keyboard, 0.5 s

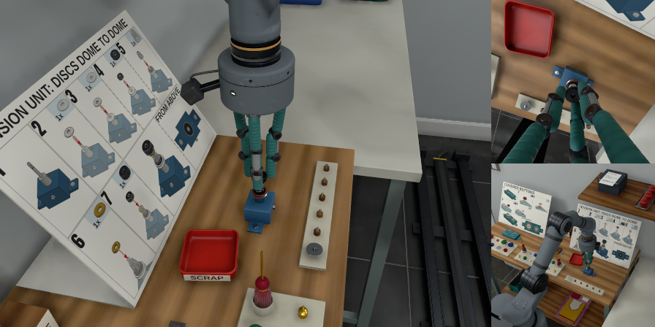R 3 439 509, 0 100 0, -79 0 61, 24. Camera 529, -3 63 77, 100 4 0

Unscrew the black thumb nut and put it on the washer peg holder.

> d1 r1 q36 x10
